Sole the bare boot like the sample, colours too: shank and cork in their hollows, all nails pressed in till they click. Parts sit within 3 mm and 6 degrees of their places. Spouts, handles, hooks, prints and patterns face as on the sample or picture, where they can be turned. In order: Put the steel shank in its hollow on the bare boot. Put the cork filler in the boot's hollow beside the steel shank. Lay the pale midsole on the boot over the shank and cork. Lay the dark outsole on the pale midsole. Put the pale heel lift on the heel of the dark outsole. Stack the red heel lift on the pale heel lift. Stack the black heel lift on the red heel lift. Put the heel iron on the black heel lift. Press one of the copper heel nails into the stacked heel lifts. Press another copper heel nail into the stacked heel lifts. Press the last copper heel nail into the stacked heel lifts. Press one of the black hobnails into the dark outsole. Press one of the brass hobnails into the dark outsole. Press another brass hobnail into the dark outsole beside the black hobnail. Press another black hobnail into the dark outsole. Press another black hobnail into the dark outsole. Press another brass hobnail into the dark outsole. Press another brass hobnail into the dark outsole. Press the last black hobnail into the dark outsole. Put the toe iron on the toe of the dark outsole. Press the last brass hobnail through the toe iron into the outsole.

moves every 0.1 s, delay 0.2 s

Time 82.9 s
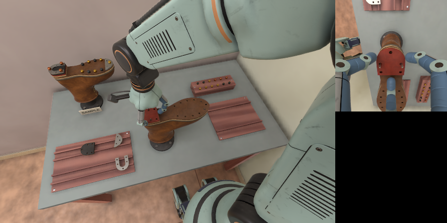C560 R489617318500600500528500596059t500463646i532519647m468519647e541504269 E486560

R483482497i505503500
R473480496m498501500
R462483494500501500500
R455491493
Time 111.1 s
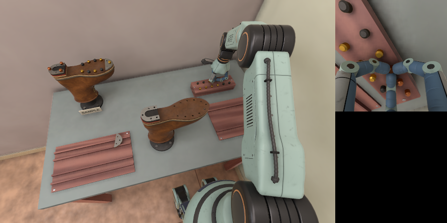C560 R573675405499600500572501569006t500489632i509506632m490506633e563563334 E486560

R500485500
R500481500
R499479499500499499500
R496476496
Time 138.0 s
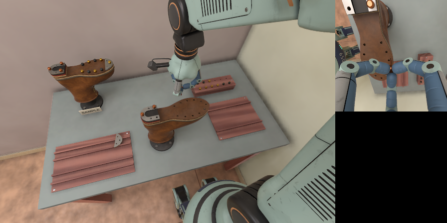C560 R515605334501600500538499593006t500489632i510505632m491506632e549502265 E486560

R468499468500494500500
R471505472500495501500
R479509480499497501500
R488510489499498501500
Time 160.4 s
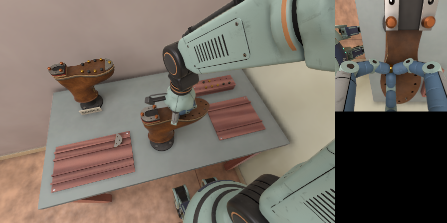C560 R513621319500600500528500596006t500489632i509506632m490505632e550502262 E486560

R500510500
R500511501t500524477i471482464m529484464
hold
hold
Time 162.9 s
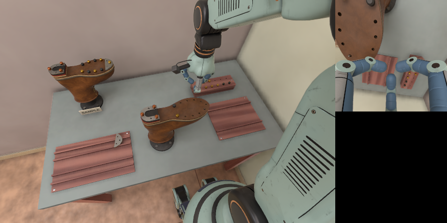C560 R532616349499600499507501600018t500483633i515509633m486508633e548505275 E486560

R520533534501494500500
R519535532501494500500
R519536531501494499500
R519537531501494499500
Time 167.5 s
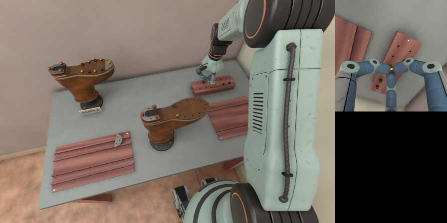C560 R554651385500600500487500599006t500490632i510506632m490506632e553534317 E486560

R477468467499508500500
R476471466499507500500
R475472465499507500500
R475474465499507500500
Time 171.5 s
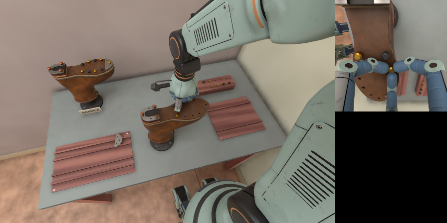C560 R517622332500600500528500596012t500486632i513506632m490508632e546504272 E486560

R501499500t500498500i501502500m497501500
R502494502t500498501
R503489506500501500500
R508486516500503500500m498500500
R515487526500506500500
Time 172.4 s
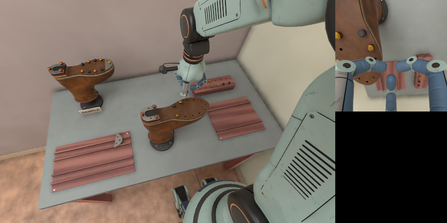C560 R524617345499600500537500593018t500483633i515508633m485509632e547505275 E486560

R522524539501508500500
R522527537501508500500
R521529536501508499500
R520531536501507499500
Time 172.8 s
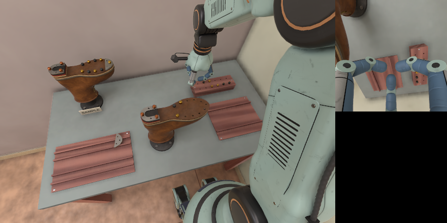C560 R534626363500600499548501588018t500483633i515508633m485509632e546512290 E486560

R519532535501507500500
R519532534501507500500
R519533534501507500500
R518533533501507500500
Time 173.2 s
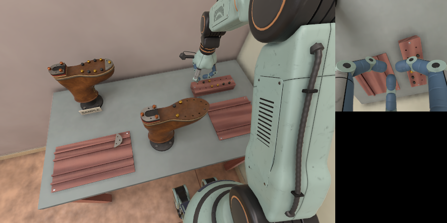C560 R543639378500600499557501582018t500483633i515508633m485509632e548523307 E486560

R519535533501507499500
R518535531501506499500
R515533527501506500500
R511531522501506500500
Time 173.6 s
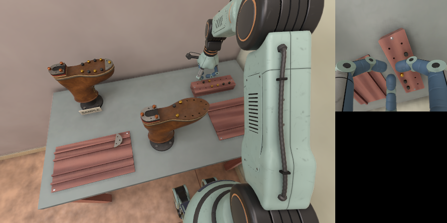C560 R553656394500600499566501575018t500483633i515508633m485509632e552542324 E486560

R507524514501504500500
R504517507501503500500
R501509502
hold
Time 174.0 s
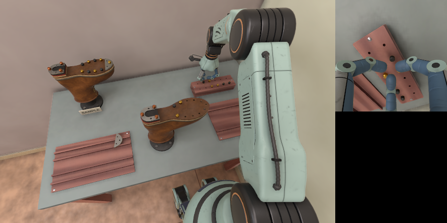C560 R556666401500600499571501570018t500483633i515508633m485509632e554552329 E486560

hold
R500500500
R500501500
R500505500
R500511500
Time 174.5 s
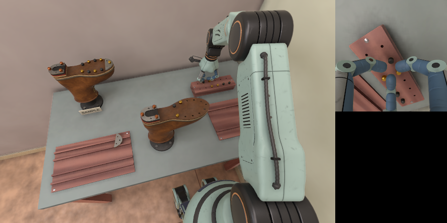C560 R556668401500600500572500570018t500483633i515508633m485509632e554554330 E486560

R500513500
R500512500
R500510500
R501509500
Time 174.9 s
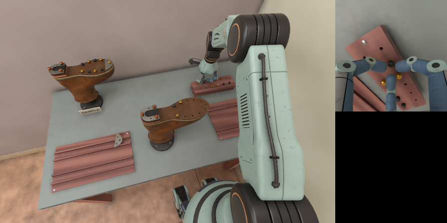C560 R556671401500600500572500570018t500483633i515508633m485509632e554556331 E486560

hold
R500501500
Rt500505500i495498500m504498500
hold
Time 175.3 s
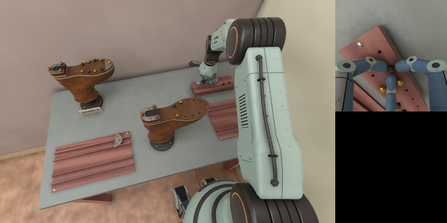C560 R557675401500600500572500570018t500483633i515508633m485509632e554558332 E486560

Rt500505500m504498500
Rt500505500i495497500m504497500
Rt500500499i499500500m504497500
Rt500504496i493496495m506496495
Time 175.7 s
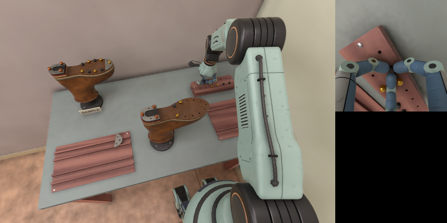C560 R556675401500600500572500570010t500488633i511507633m488507633e554558332 E486560

Rt500515488i481489481m519489482
Rt500519484i476486474m523487475
Rt500518486i478486477m522488478
Ri478485476m523488477
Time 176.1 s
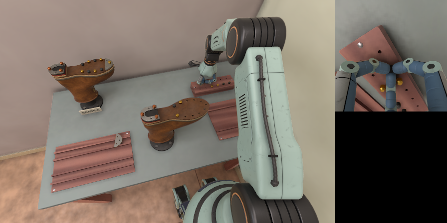C560 R556675401500600500572500570006t500489632i509506632m490505632e554558332 E486560

Rm523488476
R500501500
hold
R500500500t500519484i476484473m525487473
R500494500t500520484i476484472m526487473
R500486500t500520483i475483471m526487472
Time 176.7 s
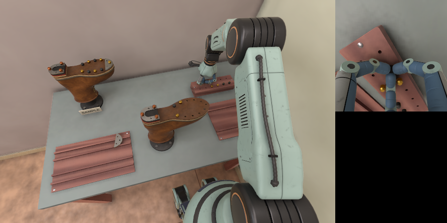C560 R556675401500600500572500570006t500489632i509506632m490505632e554558332 E486560

R500477498500499500500t500518486i478485476m524488476
R499471496500497500500
R496463491500495500500
R492458484500494500500
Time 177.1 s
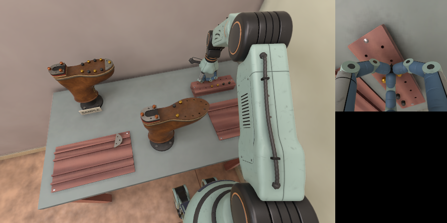C560 R556667400500600500571500571006t500490632i509507632m490505632e554554330 E486560

R490458477500493500500t500519484i477483473m525487473
R489460472499493500500t500521482i474482469m527486469
R487463469499494500500t500522479i473481465m529485465
R485466467499494500500t500523479i473481464
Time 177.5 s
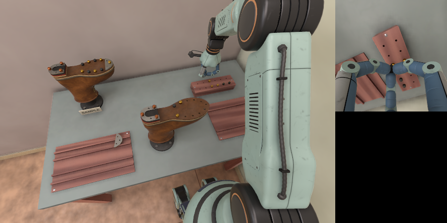C560 R553650393500600501564499577006t500490632i509507632m490505632e553539322 E486560

R484468464499494500500m530485464
R484470463499494500500t500523478i472481462m530485463
R484472462499494500500
R483473461499494500500
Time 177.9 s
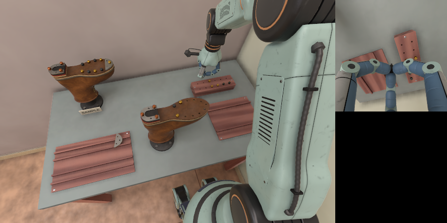C560 R546635378500600501556500583006t500490632i509507632m490505632e550524308 E486560

R482475460499494500500
R483476459499494500500
R483477459499494500500
R482479458499494500500
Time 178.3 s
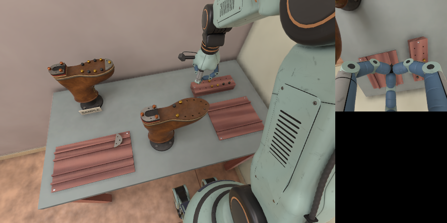C560 R539623360500600501548499588006t500490632i509507632m490505632e548512291 E486560

R481482457499494500500
R481485456499493500500
R481490455499493501500
R481495456499493501500
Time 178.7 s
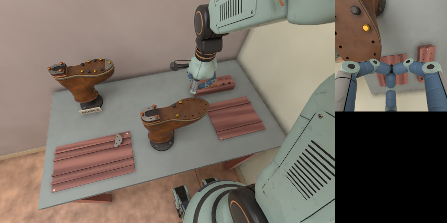C560 R531615342501600501540499592006t500490632i509507632m490505632e549504273 E486560

R483503460499494500500i472480462m531485462
R485509466499495500500
R489512477499496500500t500522480i473480464m530486464
R493511486499497500500
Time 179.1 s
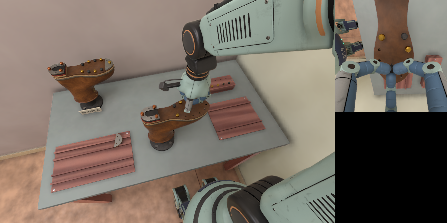C560 R522614322500600501530499595006t500490632i509507632m490505632e553501258 E486560

R497506494t500520483i476481469m528487469
Rt500517487i479482475m525489475
hold
hold
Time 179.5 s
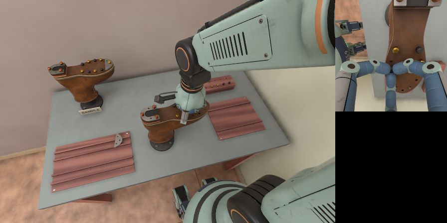C560 R521617318501600500527500596006t500490632i509507632m490505632e553501257 E486560

R500502500
R499503499
R499504499
R500504500
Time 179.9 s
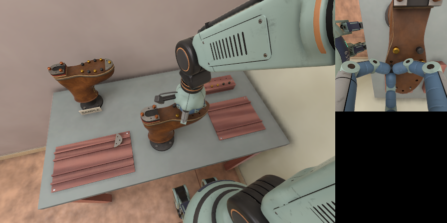C560 R521618318500600500527500596006t500490632i509506633m490505632e553501258 E486560

R500505500
R500505500
R500506500
R500508500
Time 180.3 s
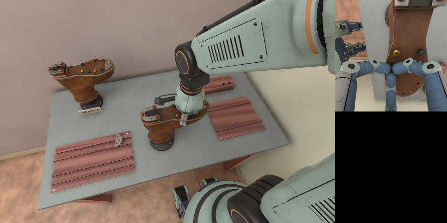C560 R520620318500600500527500596006t500490632i509506633m490505632e552501259 E486560

R500508500
R500507500
R500509500t500519484i476481470m527489470
R500511500t500522480i473483467m528485468
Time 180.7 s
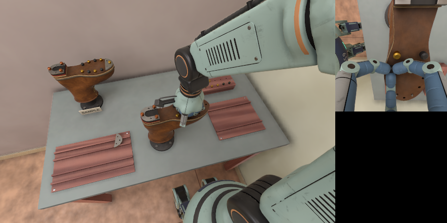C560 R520622318500600500527500596006t500490632i509506632m490505632e551501261 E486560

R500511500500500500500t500524478i471482463m529484464
hold
hold
R501505500t500513490i482489484m518490484
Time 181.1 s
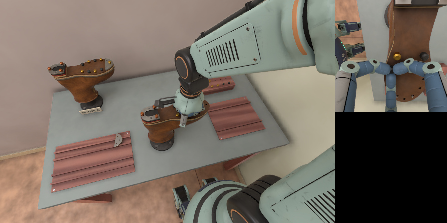C560 R520623318500600501527500596007t500490631i509507632m489505632e551501261 E486560

R501500500t500499500i499499500m501499500
R501499500t500498500i501501500m499501500
R501499500t500497500i502501500m498502500
R500499500
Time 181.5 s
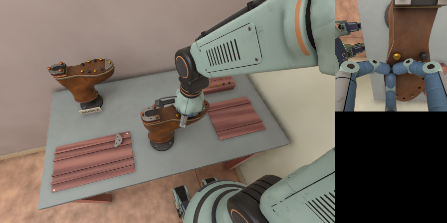C560 R520622318500600500527500596007t500489631i509506632m490505632e551501260 E486560

Ri501501500m498501500
hold
Rt500499500i502501500
R500499500t500497500i503501500m498501500
R502494502t500497501m498502501
R505488506500501500500i502500500
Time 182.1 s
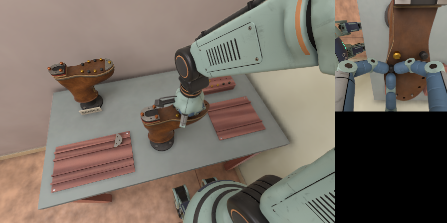C560 R520622318500600500527500596012t500486631i511508632m487507632e551501260 E486560

R512485514500503500500
R519485524500505500500
R525490533500506500500
R530496539500506500500
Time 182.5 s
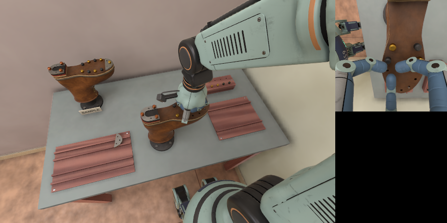C560 R523618321500600500529500596017t500484632i514508632m486508633e552501259 E486560

R531503540500506500500
R532508540500506499500
R532511540501506499500
R531514540501506499500
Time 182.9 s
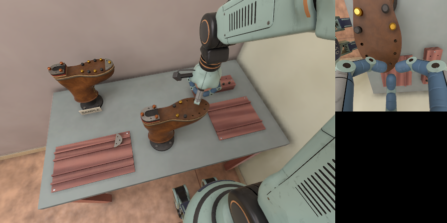C560 R535615336499600499538501593017t500484632i514508632m486509633e550503267 E486560

R530517539501506499500
R530519539501506500500
R530520538501506500500
R529521537500506499500
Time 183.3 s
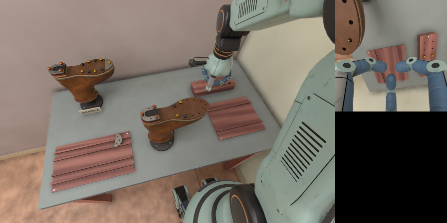C560 R549621353500600499546501589017t500484632i514508632m486509633e551508283 E486560

R528522537501506499500
R528524537501506500500
R528525536501506500500
R527527535501506499500
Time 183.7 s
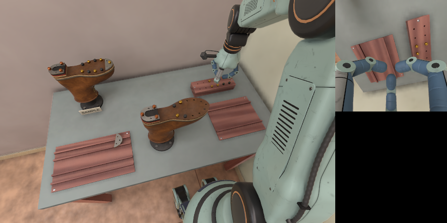C560 R562630370500600499554501584017t500484632i514508632m486509633e556517299 E486560

R526530534501506499500
R525533532501506499500
R522536529501506500500
R520539526501507500500
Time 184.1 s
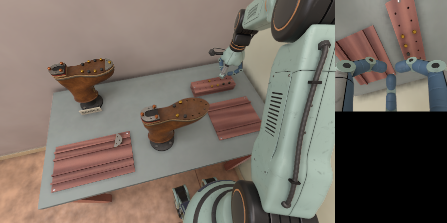C560 R574642385500600499562501579017t500484632i514508632m486509633e562530314 E486560

R514540520501506499500
R509538513501505499500
R505529507501504500500
R502519502
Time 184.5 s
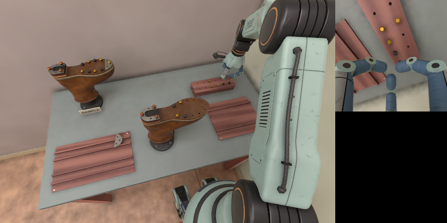C560 R583658396500600499569501573017t500484632i514508632m486509633e567547326 E486560

R500510500
hold
hold
R500500500500501500500
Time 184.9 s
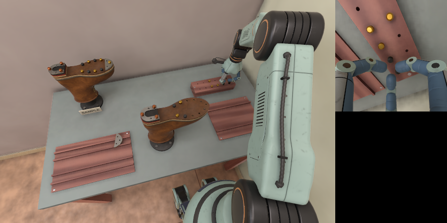C560 R585667398500600500571500570017t500484632i514508632m486509633e568553329 E486560

hold
hold
R500506500
R500511499
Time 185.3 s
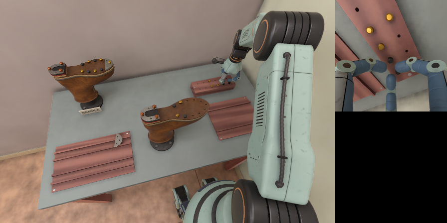C560 R584668398500600500572500570017t500484632i514508632m486509633e568553329 E486560

R499513499
R499512500
R500510500
R500509500
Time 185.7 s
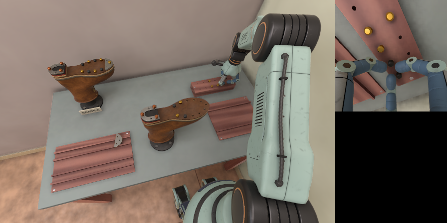C560 R584671398500600500572500570017t500484632i514508632m486509633e569556330 E486560

hold
R500501500
Rt500505500i496498500m504497500
hold
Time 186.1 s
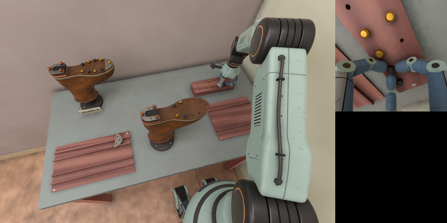C560 R584675398500600500572500570017t500484632i514508632m486509633e569558331 E486560

Rt500505500i496498500m504497500
Rt500504500i496498500m505497500
Rt500504497i494496496m506497495
Rt500513489i482489483m519489482
